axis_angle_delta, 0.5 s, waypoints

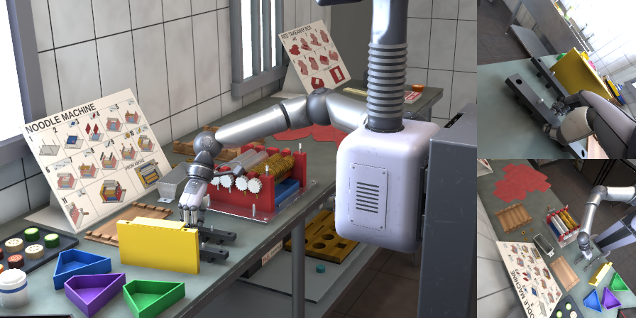R 510 -35 28, 0 0 -100, -12 99 0, 14, tips 13 26 104, 20 52 105, 6 53 105, -8 34 49. Base. Camera -327 1066 714, 51 -79 -35, -85 -53 -3

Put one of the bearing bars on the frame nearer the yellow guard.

position: 0.0 0.0 4.6; gripper: 0.0; thumb: 0.2 1.8 -0.6; index: -0.2 -0.9 -0.3; middle: -0.1 -0.9 -0.4; ring: 0.0 0.2 -0.2
base: 0.0 0.0 0.0
